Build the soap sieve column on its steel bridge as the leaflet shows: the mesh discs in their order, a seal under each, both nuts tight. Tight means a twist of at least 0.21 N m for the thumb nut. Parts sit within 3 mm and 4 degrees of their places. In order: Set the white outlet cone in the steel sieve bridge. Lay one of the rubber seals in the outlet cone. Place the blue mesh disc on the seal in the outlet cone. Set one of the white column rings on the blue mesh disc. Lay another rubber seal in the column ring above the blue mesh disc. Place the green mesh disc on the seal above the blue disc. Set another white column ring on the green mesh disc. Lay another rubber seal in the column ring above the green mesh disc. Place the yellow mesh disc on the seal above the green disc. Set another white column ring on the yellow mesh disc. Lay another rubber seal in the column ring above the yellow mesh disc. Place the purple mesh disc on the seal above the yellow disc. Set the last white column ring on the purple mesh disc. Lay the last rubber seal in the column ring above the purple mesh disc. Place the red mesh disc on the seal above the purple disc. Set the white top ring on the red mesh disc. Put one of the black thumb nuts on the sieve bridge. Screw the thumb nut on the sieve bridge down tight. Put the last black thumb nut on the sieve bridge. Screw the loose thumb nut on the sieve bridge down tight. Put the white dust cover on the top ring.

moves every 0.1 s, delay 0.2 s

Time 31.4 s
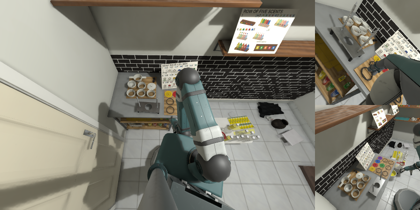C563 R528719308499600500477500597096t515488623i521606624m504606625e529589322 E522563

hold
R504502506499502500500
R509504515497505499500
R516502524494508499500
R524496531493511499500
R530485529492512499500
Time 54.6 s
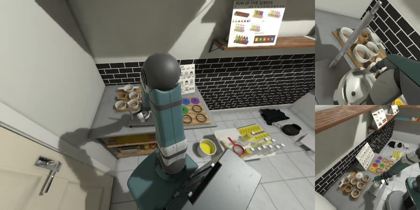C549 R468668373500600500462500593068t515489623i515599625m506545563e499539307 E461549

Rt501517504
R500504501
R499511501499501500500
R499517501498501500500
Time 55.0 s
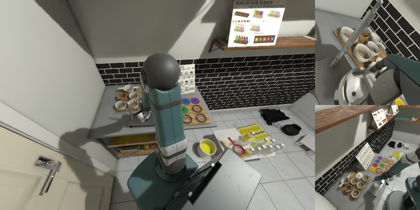C549 R468669373500600500462500593068t513489623i516600625m506545563e499539308 E461549

R499519500
R500517500
R500513500
R500508500
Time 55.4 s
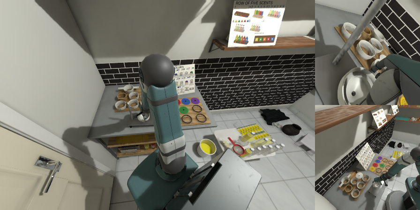C549 R468676373500600498463502593068t514489623i516600625m506545563e496542314 E461549

R500505500
R500504500
R500505500t502517504
R500506500
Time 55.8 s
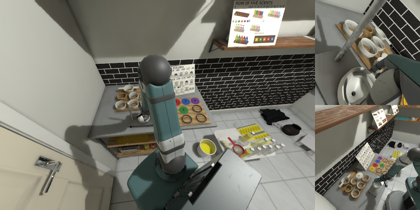C549 R468679373500600498463502593068t514489623i516600625m506545563e494544318 E461549

R500506500
R500504500
hold
hold
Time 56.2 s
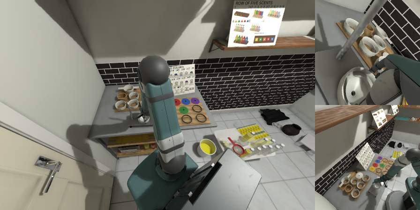C549 R468682373500600498463502593068t516489624i515600625m506545563e493546320 E461549

Rt500513503i500487502
Rt500504501i500496501
Rt500499500i500501500
Rt500497499i500503500
Ri500504499
hold
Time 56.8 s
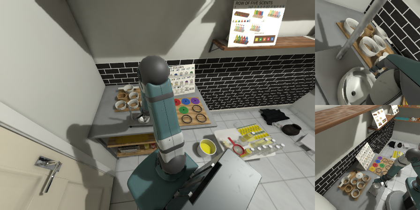C549 R468682373500600498463502593070t515488623i515602625m506545563e493546321 E461549

hold
Rt500501500i500502499m500499504
Ri500501500m500498507
Rm500498508
Ri500499500m500500506
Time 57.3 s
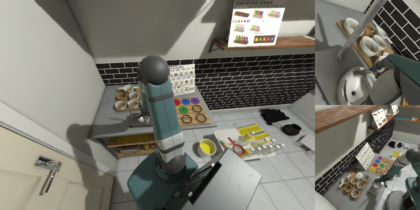C549 R468682373500600498463502593073t516487623i515606623m506544565e493546321 E461549

Rm500501505
hold
hold
hold
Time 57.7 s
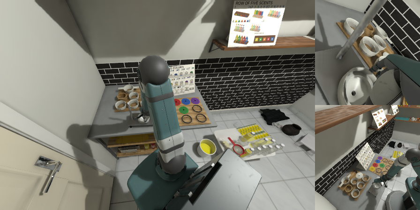C549 R468682373500600498463502593072t515487623i515605623m506543573e493546321 E461549

hold
R500499500
R500491500
R500483499
R501480499
R500482500
